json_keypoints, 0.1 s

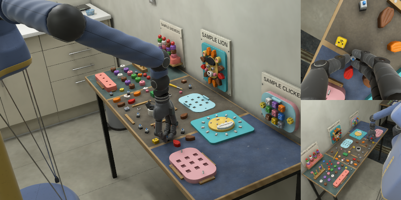R 360 -831 825, 0 0 -100, 99 15 0, 2, tips 0 -12 176, 15 12 178, -15 12 178. Base. Camera -620 -1880 1735, 59 67 -45, 71 -70 -11
{"arm": {"points": [360.7, -830.6, 945.0, 349.7, -832.3, 825.0, 371.2, -829.0, 825.0], "thumb": [0.0, -12.5, 176.1], "index": [15.2, 11.9, 177.6], "middle": [-15.2, 11.8, 177.7]}, "base": [0.0, 0.0, 0.000]}

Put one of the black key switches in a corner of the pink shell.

{"arm": {"points": [360.6, -830.6, 953.2, 350.6, -832.2, 833.2, 370.3, -829.1, 833.2], "thumb": [0.0, -5.7, 173.1], "index": [15.2, 7.2, 175.8], "middle": [-15.2, 6.3, 175.5]}}
